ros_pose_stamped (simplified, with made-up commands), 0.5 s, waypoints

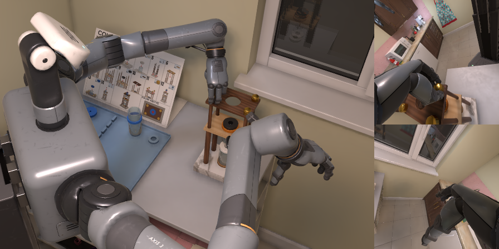R 542 -223 1396, 0 0 -100, 100 0 0, 96, tips 17 -13 122, 29 106 123, 6 107 125, -18 107 121. L 597 307 1158, 2 0 -100, 24 97 0, 16, tips 17 -30 124, 25 -63 125, 6 -60 124, -13 -42 57. Base. Camera -14 -780 2315, 30 62 -72, 91 -40 3
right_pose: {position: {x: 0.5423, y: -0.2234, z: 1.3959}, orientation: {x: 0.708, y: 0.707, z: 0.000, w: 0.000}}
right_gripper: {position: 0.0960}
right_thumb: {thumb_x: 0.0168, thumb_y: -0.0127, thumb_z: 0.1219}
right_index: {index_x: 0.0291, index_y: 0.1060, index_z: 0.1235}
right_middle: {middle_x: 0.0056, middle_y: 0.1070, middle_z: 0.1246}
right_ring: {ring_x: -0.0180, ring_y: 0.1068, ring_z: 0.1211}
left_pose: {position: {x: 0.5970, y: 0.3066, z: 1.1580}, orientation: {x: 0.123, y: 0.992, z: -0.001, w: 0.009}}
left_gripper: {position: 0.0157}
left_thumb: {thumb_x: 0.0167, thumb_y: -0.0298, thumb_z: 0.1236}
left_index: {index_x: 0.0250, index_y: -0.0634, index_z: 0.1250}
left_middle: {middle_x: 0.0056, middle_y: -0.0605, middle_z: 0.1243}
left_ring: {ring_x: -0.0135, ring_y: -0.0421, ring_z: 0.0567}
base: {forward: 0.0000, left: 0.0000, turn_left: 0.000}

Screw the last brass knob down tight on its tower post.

right_pose: {position: {x: 0.5418, y: -0.2237, z: 1.3959}, orientation: {x: 0.708, y: 0.707, z: 0.000, w: 0.000}}
left_pose: {position: {x: 0.5971, y: 0.3059, z: 1.1588}, orientation: {x: 0.299, y: 0.954, z: 0.000, w: 0.004}}
left_gripper: {position: 0.0008}
left_thumb: {thumb_x: 0.0173, thumb_y: -0.0411, thumb_z: 0.1205}
left_index: {index_x: 0.0240, index_y: -0.0550, index_z: 0.1225}
left_middle: {middle_x: 0.0056, middle_y: -0.0559, middle_z: 0.1226}
left_ring: {ring_x: -0.0134, ring_y: -0.0422, ring_z: 0.0566}
base: {forward: 0.0000, left: 0.0000, turn_left: 0.001}
